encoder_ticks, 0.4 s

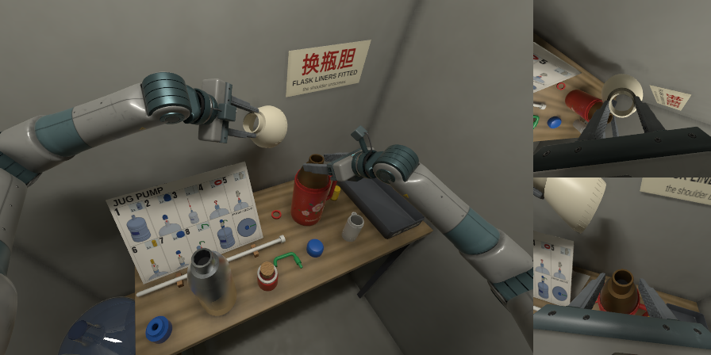R joints 44 36 -45 115 -136 62 19, 694 -90 288, 63 52 -57, 64 -77 0, 78. L joints 76 47 -67 125 -129 66 154, 670 113 433, 69 -44 -58, 62 -4 78, 56. Torso joints 888. Base. Camera 138 10 765, 70 8 -71, 12 -99 0
2548,2461,1538,3362,500,2756,2260,78,2918,2583,1286,3474,583,2796,3804,56,888,0,0,2048

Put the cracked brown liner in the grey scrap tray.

2548,2450,1534,3347,491,2751,2256,78,2917,2584,1286,3475,582,2796,3804,47,888,0,0,2048
